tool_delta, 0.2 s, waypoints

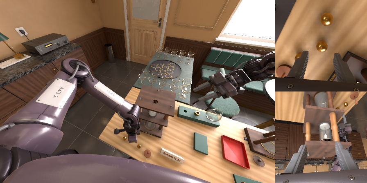R 305 358 290, -71 70 1, -2 0 -100, 52. L -32 668 176, 0 100 0, -6 0 100, 46. Base. Head 11 49. Camera 744, 0 76 65, 100 0 0

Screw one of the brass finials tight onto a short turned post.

R499500501 L502502506500499500500 B500499500 E502498
